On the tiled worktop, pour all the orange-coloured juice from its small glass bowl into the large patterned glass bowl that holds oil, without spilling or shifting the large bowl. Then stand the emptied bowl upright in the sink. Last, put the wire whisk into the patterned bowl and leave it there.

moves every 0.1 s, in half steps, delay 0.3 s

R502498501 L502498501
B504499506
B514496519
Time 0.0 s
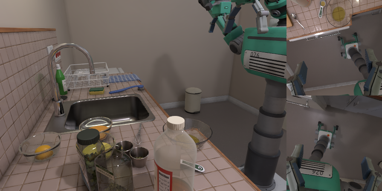C520 R592511490500600500478500597116e603459574 L569508390500600500478500597116e652454370

B526492537
B537489552
B543488560
L497496505 B544488560
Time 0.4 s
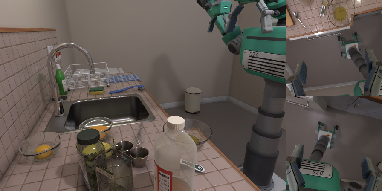C520 R589510487499600500474500597116e598459573 L570507387500600500474500597116e652454369

B539489554
B530492542
B517496525
hold
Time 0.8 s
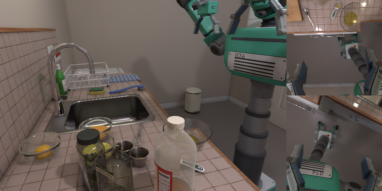C520 R568511473500600500458500591116e566459559 L567508371500600500458500591116e652454368

hold
hold
hold
hold
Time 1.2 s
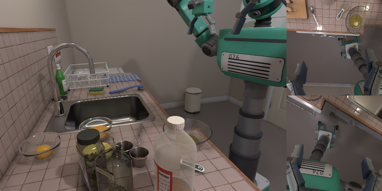C520 R563511467500600500452500588116e551458550 L568508365500600500452500588116e654454367

hold
hold
hold
hold
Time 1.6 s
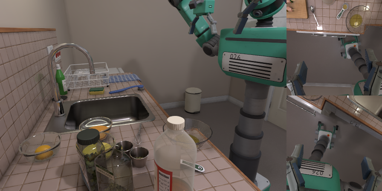C520 R563511466500600500452500588116e551459551 L568508364500600500452500588116e654454367

hold
R494502500498504500500
R483510496496508501494
R465520490494514501500
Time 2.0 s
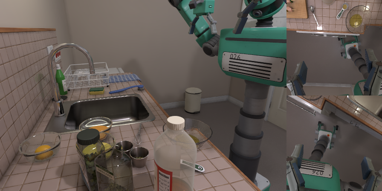C520 R564511467500600500452500588116e551459551 L568508365500600500453500588116e653454367

R448530482492520502487
R432538476490528501500e474520496
R421546475488532501485e470526495
R417548474486534503500e472524495
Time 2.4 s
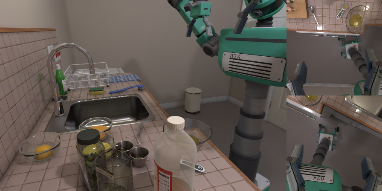C520 R558514465499600497459502591115e550459551 L568508365500600500453500588116e653454367

R416548472484534504494e475522490
R416546472484534504500e474522488
R417548474486534503494
R416548472486534503500
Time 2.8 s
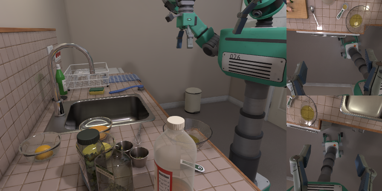C520 R541524459497599489482510598092e545464550 L568508365500600500453500588116e653454367

R416548472486534503493
R416548472486534503500e473528476
R416546472484534504494
R415548472484534504500
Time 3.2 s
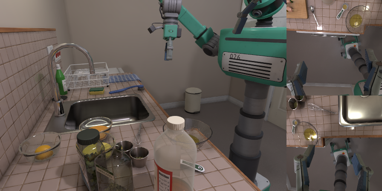C520 R523535453491598481506519598080e540468547 L568508365500600500453500588116e654454367

R415546472484534504493
R416548472486534503500e476534461
R416546472486534503495e473538459
R416548472486534503500e476538455
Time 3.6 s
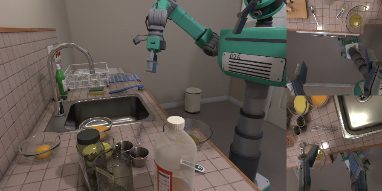C520 R504546447484595475529529591066e535473541 L568508365500600500453500588116e654454367

R418550469484532504495e479540450
R422556470486530503500e478548448
R426560469489528505494e477554444
R432566468491522504500
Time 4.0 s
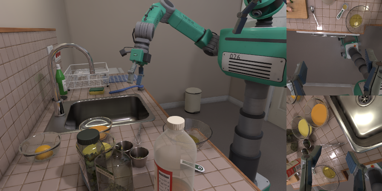C520 R486557441476593471550537578054e530480533 L568508365500600500453500588116e654454367

R440570468492518502496
R453566471494512501500
R467558475495508503500
R482542484
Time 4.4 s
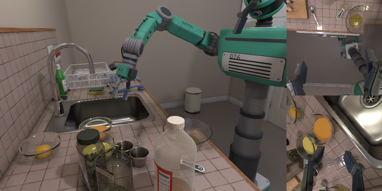C520 R470572434469590470563543565044e526490522 L568508365500600500453500588116e654454367

R492524492
R497508497
hold
hold
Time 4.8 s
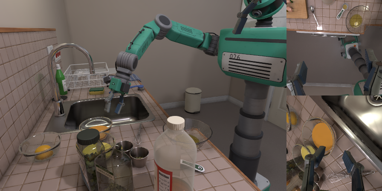C520 R463583430467589469565545561043e524501514 L568508365500600500453500588116e654454367

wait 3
R505494503
hold
R503494503
hold
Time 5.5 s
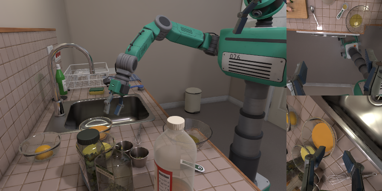C520 R462584429467589469565546561043e523502513 L568508365500600500453500588116e654454367

hold
R498506499500500500496
R495518495500500500490
R489534490e493548479
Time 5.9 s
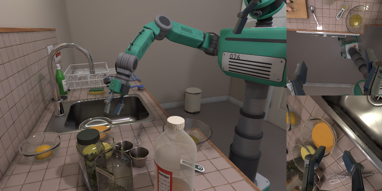C520 R463584430467589469565546561043e523502513 L568508365500600500453500588116e654454367

R486542487500500500487e494556475
R489540488e496554474
R492524492
R498510499
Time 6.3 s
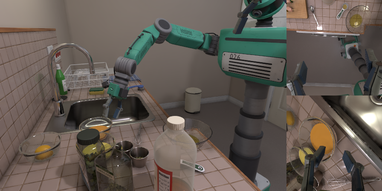C520 R461589428467589469565545561042e523506511 L568508365500600500453500588116e654454367

hold
hold
R502496501500500500470
hold
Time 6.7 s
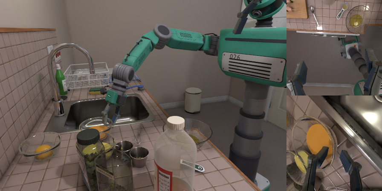C520 R459595426467589469565545561030e522513508 L568508365500600500453500588116e654454367

hold
hold
hold
hold
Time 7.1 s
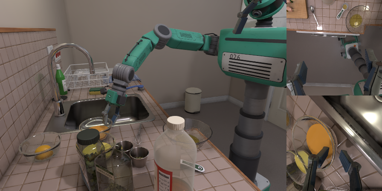C520 R459594426467589469565545561019e522513507 L568508365500600500453500588116e654454367

hold
R503492503497500503500
R501484506495500505500
R500468506490500511500
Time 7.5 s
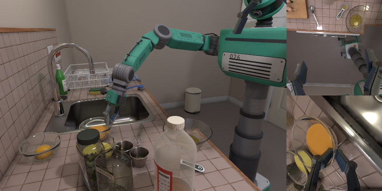C520 R459594426467589469565545561005e522513507 L568508365500600500453500588116e654454367

R502450508489498513500
R511428510490494509500
R520410507495492503500e503456534
R544410503497488503500
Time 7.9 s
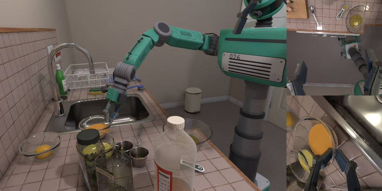C520 R459591426463586466563551559005e522510509 L568508364500600500453500588116e654454367

R570424499499484502500
R594450495500484500500
R607472489500484500500e522452507
R612492486500484500500e524458496
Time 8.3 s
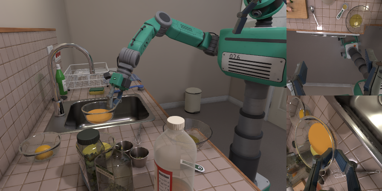C520 R465575427463584460557555562005e524497517 L568508365500600500453500588116e654454367

R614498485500486500500e528460487
R616500485500486500500
R616498485498484500500
R614498487498484500500
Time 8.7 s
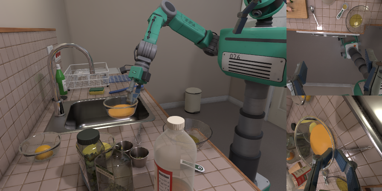C520 R487570424468584456549554568005e530485519 L568508365500600500453500588116e654454367

R615500489500486500500e545466466
R614500487500486500500e546470463
R614500487500484498500e550470461
R612498488499484494500e541478467
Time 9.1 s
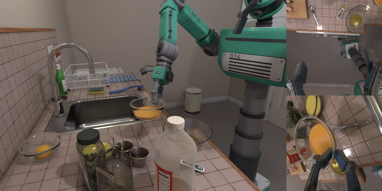C520 R511571421473584453542555573005e540474513 L568508365500600500453500588116e654454367

R612500488499486490500e525490477
R607500489498486486500e502504491
R598498489497486482500e482516501
R580496492499488480500e467526506
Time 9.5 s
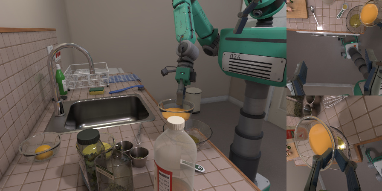C520 R535572417480585450535553577005e551466505 L568508364500600500453500588116e654454367

R564496494499490482500e465530507
R543494497498494486500
R527496499498496490500
R513496501
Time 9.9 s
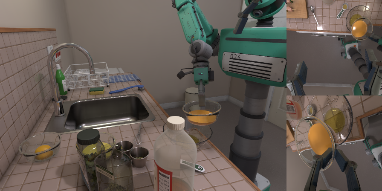C520 R554572414496586450534549580005e550468504 L568508364500600500453500588116e654454367

hold
hold
R501494504497500497500
R499492502498500492500
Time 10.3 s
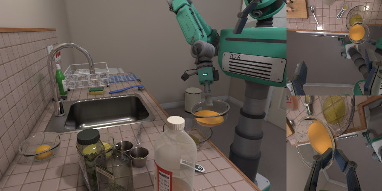C520 R559572413502586449535547581005e546471505 L568508364500600500453500588116e654454367

R497488503500500485500
R493486504500500477500
R493486504499500471500
R492486502500500469500
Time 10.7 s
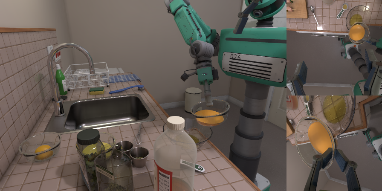C520 R559572413506586449537545581005e543473507 L568508364500600500453500588116e654454367

R494486501500500469500
R497488503499500471500
R497488503499500473500
R495488503499500473500e469568516
